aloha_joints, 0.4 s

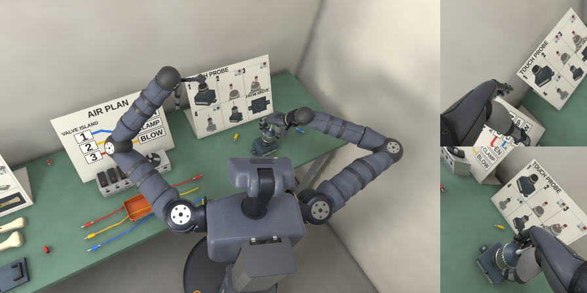R joints 126 62 -113 124 -84 53 -160, 457 -168 128, 0 0 -100, 73 68 0, 57, tips 15 11 124, 21 83 125, 4 83 125, -13 83 122, -28 85 109. L joints 101 41 -49 99 73 -115 47, 514 222 326, 0 0 -100, -100 0 0, 96, tips 15 12 123, 21 -106 124, 4 -106 125, -13 -107 122, -28 -104 102. Torso joints 582. Base. Camera -262 183 1170, 53 -10 -84, -10 -99 5
[1.767, 0.718, -0.849, 1.728, 1.276, -2.011, 0.820, 1.00, 0.015, 0.012, 0.123, 0.021, -0.106, 0.124, 0.004, -0.106, 0.125, -0.013, -0.107, 0.122, -0.028, -0.104, 0.102, 2.195, 1.074, -1.980, 2.171, -1.461, 0.918, -2.789, 0.59, 0.015, 0.011, 0.124, 0.021, 0.083, 0.125, 0.004, 0.083, 0.125, -0.013, 0.083, 0.122, -0.028, 0.085, 0.109, 0.582, 0.000, 0.000, 0.000]

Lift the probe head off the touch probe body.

[1.766, 0.720, -0.848, 1.729, 1.276, -2.011, 0.819, 1.00, 0.015, 0.012, 0.123, 0.021, -0.106, 0.124, 0.004, -0.106, 0.125, -0.013, -0.107, 0.122, -0.028, -0.104, 0.102, 2.229, 1.046, -2.000, 2.230, -1.625, 0.972, -2.444, 0.60, 0.015, 0.011, 0.124, 0.021, 0.083, 0.125, 0.004, 0.083, 0.125, -0.013, 0.083, 0.122, -0.028, 0.085, 0.109, 0.582, 0.000, 0.000, 0.000]
